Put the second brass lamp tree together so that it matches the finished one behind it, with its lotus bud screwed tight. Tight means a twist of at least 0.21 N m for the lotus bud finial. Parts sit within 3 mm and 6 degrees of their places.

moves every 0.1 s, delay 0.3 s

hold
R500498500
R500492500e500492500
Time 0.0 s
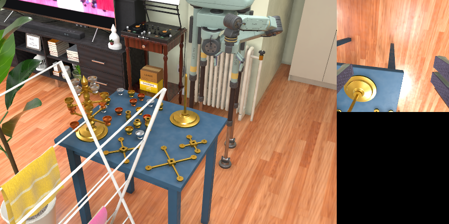C533 R577706664500600500593500464120e644670719

R500488500e500487500
R500489500e500488500
R500496500
hold
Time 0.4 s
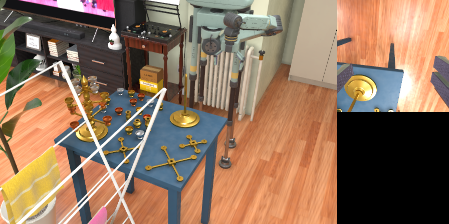C533 R577703664500600500593500464120e644667719

hold
hold
hold
Re502509493
Re503514489
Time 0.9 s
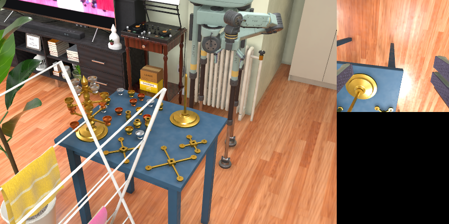C533 R577702664500600500593500464120e644666719

hold
hold
hold
B501501500
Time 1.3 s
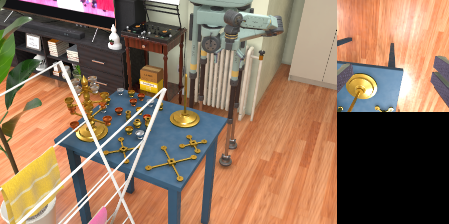C533 R577702664500600500593500464120e645670717

B505504499
B510509498
B517515496
B523521495
B528525493
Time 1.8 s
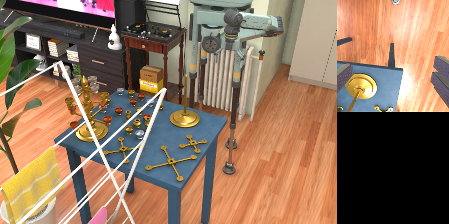C533 R578702663500600500593500464120e646670714

B532529492
B537533491
B541537491
B544539491
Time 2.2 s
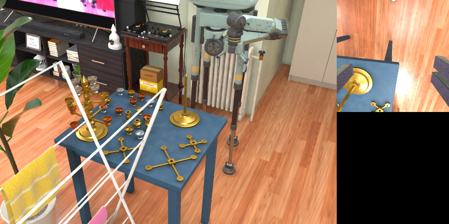C533 R580702650500600500593500463120e649670699

B545541490
B547542489
B548542489
B549543489
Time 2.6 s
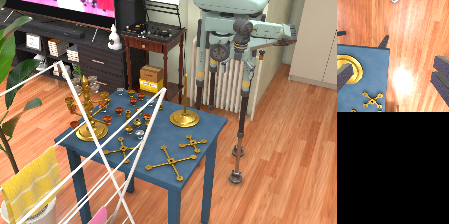C533 R585702628500600500592500460120e655670674

B547542489
B546542489
B545540489
B542538490
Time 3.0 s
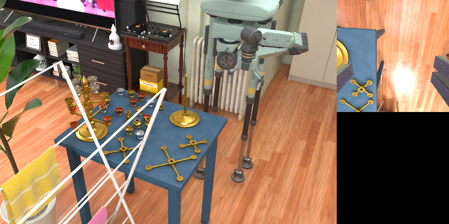C533 R589702603500600500590500457120e661670647

B538534492
B533530493
B529526493
B524521494
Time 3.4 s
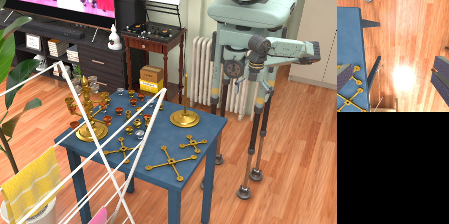C533 R592702579500600500589500455120e665670622

B518516496
B513511497
B507506498
hold
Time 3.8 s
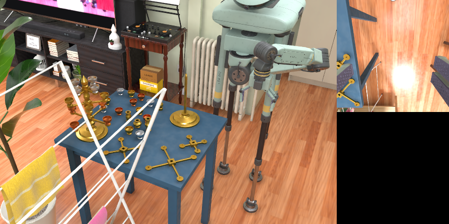C533 R593702565500600500588500453120e667670607

hold
hold
hold
hold
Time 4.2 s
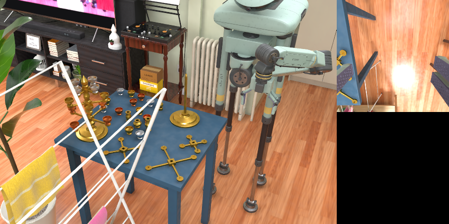C533 R593702562500600500588500452120e667670605

R489503501501494499460
R478506502502487498460
R469509503503482498460e483489477
R465510504503479498460e479494470
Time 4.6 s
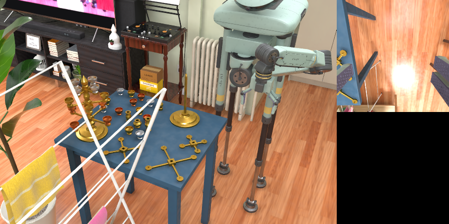C533 R593702562500600500588500453120e667669604

R457513504504475497460e471495461
R448515505504470495460e461496453
R442516506504466494468e454494453
R440517506504465493500e449495456
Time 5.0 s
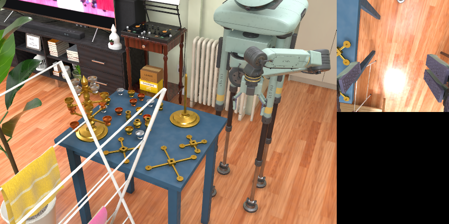C533 R580706563503600505598498479093e657664592

R439518506504464493500e444502456
R439518506503464492500e441510458
R440517506502465491500e439510465
R440517506502465490500e438510472
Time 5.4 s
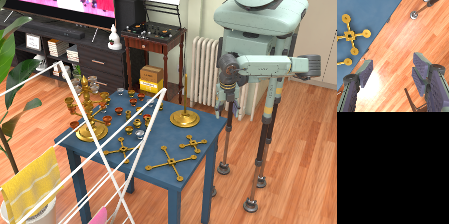C533 R555713566509599514595487528057e635663572

R439517506501465489500e435510477
R439518506501466489500e436513482
R439518506500466488500e435508490
R440518506500466487500e436505497
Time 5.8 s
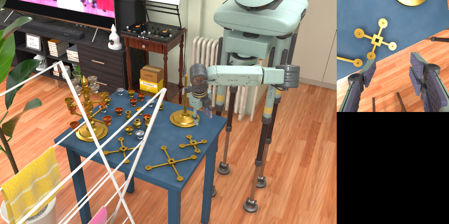C533 R529721568514596524566473570057e607667559

R440517506499466486500
R440517505499467486500
R438518505499466485500
R438518507498467484500
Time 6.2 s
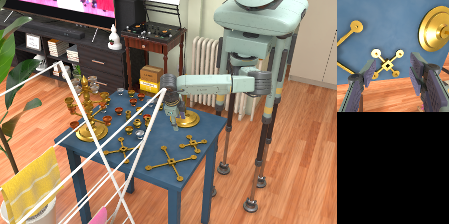C533 R504728571519592533518464591057e579670557

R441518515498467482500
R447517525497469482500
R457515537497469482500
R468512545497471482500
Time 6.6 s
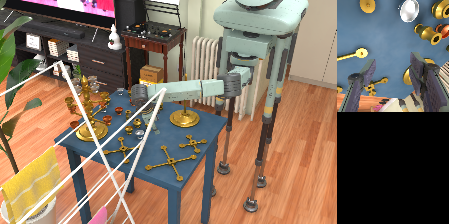C533 R478735575523588542465467588057e549677564

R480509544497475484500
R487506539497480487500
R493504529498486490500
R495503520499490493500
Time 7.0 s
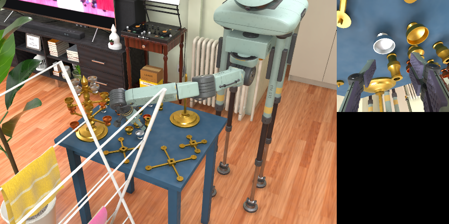C533 R461741591527583549425486564057e533683574

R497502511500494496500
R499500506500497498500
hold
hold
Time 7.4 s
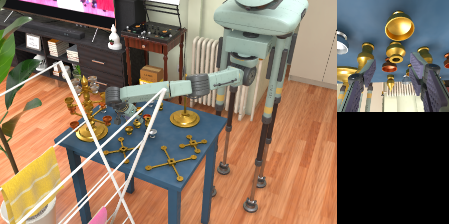C533 R458743602529580552413499549057e530683577

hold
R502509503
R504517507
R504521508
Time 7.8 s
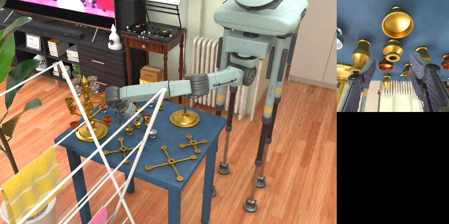C533 R458743603529580553412500548057e530683577

R504520508e503504497
R504516506e503501498
R503511504500500501460
R501504502500500501460
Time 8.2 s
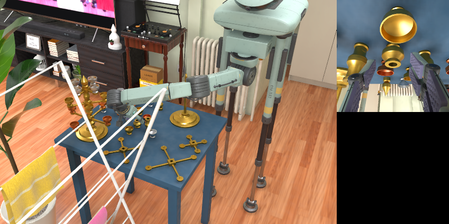C533 R459750606529580553412500548057e531685576

R500501501500500500460
R500500500500500500460
R500500500500500500460
R500500500500500500490
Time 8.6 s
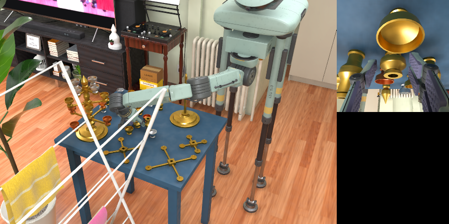C533 R460753608528580553412500548047e531685575

R500500500500500500490
R500500500500500500490
R500498500
R501487501
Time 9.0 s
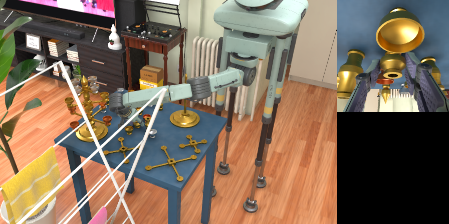C533 R460753608528580553412500548041e531685575

R503472502
R510457507
R518449514
R523444517
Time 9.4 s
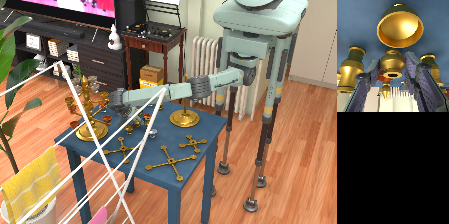C533 R461748608528580553412500548041e532682575

R525443519501500499500e524481490
R525443520e521493488
R525444519e520494490
R526444519e517493493
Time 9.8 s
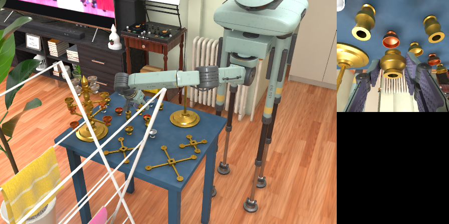C533 R470726615528581552412500547041e542670572

R528443519e517492494
R534448516e519495492
R541454512e526492491
R549465506e532500485
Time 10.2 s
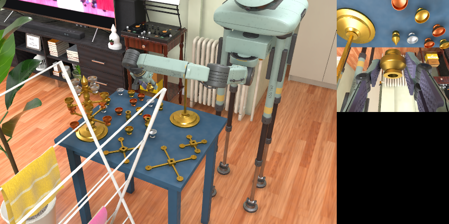C533 R481702623528580553412500547041e550666568

R556474501e540504482
R557485497e544505483
R553491495
R541494495
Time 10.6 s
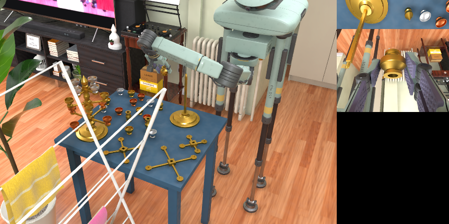C533 R501687626528580553412500547041e564665563

R528496496
R515498498
R506499499
hold
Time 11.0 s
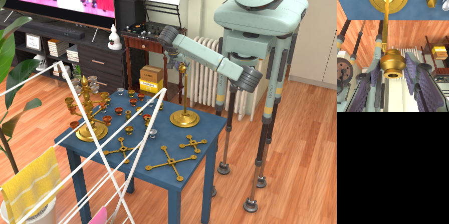C533 R519684624528580553412500547041e580666559

hold
hold
R501504499
R502509499
R501511499
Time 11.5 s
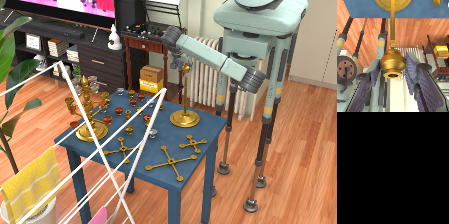C533 R520684624529580553412500548041e581666558

R500511500
R500511500
R500513500
R500518500
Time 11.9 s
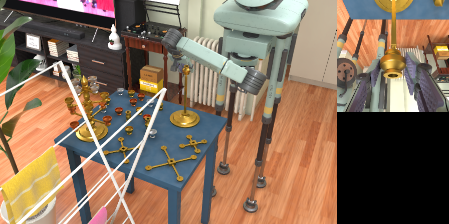C533 R521688624529580553412500547041e582668557

R500525500
R500534499
R500540499
R500542500
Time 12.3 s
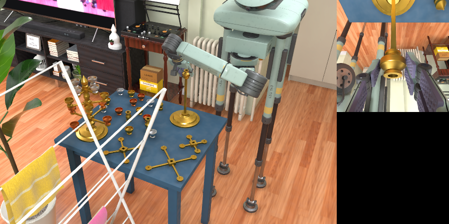C533 R521695624529580553412500547041e583672556

R500543500
R500543500e502524494
R500544500
R500543500
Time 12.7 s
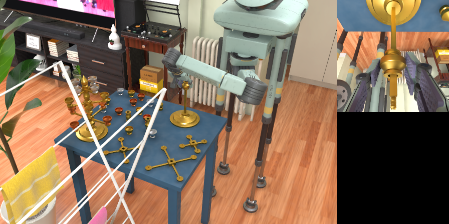C533 R521712624529579553412500548041e583680553

R500542499
R500535499
R500529500
R500520500
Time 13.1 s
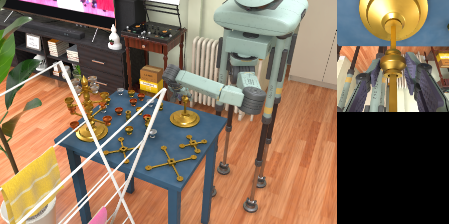C533 R521731624529579553412500548041e584690551

R500513500
hold
R500501500
hold
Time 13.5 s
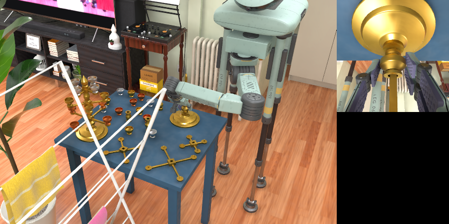C533 R521743624529580553412500548041e584695551

hold
R500500500500500500513
hold
hold
hold
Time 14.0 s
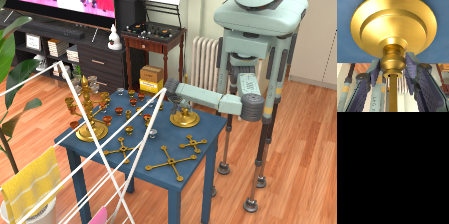C533 R521743624529580553412500548041e584695551

hold
hold
R497498494
R492493485
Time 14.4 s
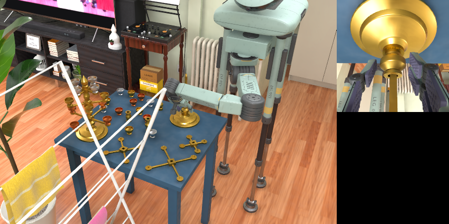C533 R521743624529580553412500548054e584695551

R489490477500502502500
R488491473499506504500
R489494470497513508500
R491498470495521512500
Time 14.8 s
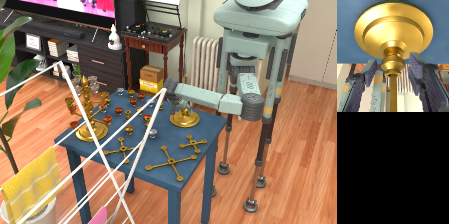C533 R518741619528580553412499548054e584694551

R492502467494529515491
R491503463493534516500e494490502
R491503460492537515500e497474504
R491503458491540513500e498464506
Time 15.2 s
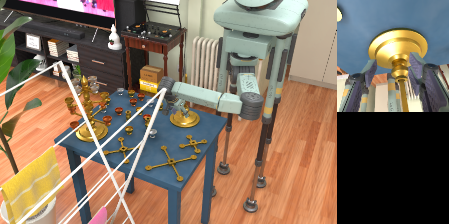C533 R514740605528587540431490571054e582693551

R490502457491542510500e496467507
R490502458491541507500e496484504
R490503457491542505500e497494502
R491502457490542502500
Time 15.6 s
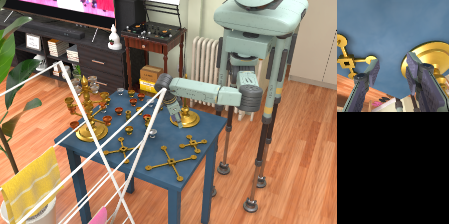C533 R510741588526595514483490598045e580682553

R491502457489542499500
R490502458490542496500
R490502460490539494500
R491501462490536492500
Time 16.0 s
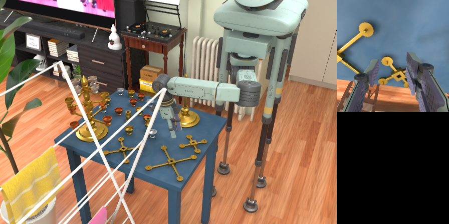C533 R506742569523596485544503590045e579679554

R492501467490532491500
R493501472492527491500
R495501478493521493500
R497501484495514495500
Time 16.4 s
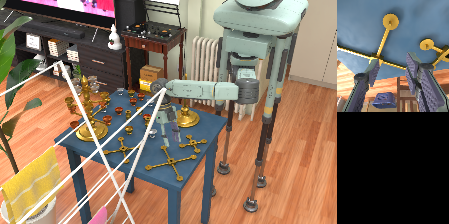C533 R502742554520590462583505556045e577677555

R498501490497509496500
R498501494498505497500
R499500497499503499500
hold
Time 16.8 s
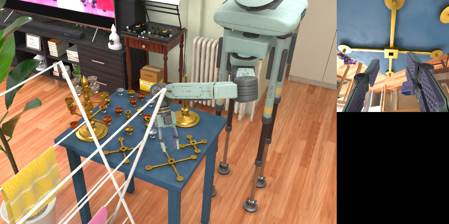C533 R500743546517586451594501535045e576675556

hold
hold
R501509497
R502518494
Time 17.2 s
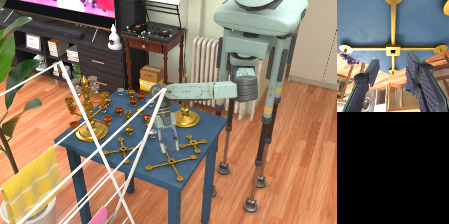C533 R500743546517585450595500532045e576675556

R503523492
R503521493
R503517494
R502512496500500500460
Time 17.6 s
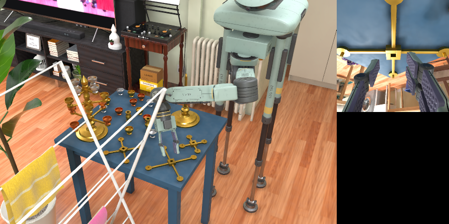C533 R501749543517585450595500532045e577678555

R501506498500500500460
R500502499500500500460
R500500500500500500460
hold
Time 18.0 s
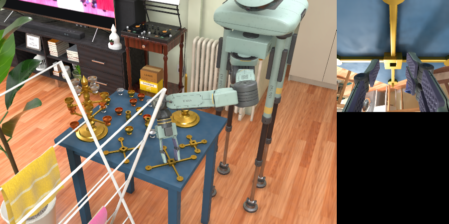C533 R501754542517585450595500532041e577680554

R500500500
hold
hold
R500498500
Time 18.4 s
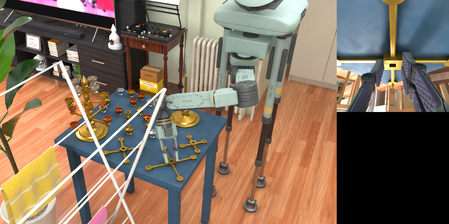C533 R501754542517585450595500532030e577680554

R501486502
R501472505500498501500
R503465514502490505500
R505465524505480509500e507492501
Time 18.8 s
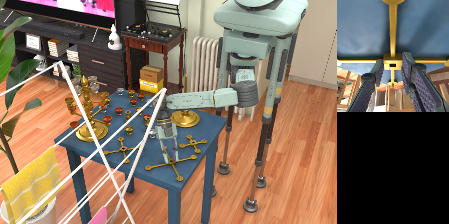C533 R502753542517585450595500532030e577679554

R507464533507472511500e507493501
R509461540508466512500
R510456546509460511500
R511454549510458509500
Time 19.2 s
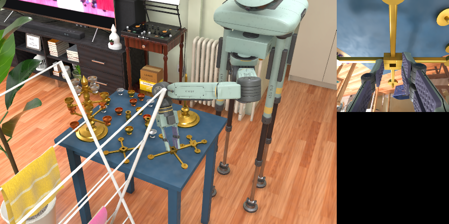C533 R504738551518590461583507555030e580675555

R511454549510457507500
R511454550509456504500
R511453550509456500500
R510453550509456498500
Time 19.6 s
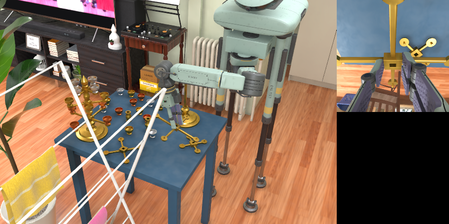C533 R508720571521597487535505594030e583668557

R510453550509456495500e503482509
R511453551509456492500e500494504
R511458550509459489500e497501500
R510464548508463487500e494507496
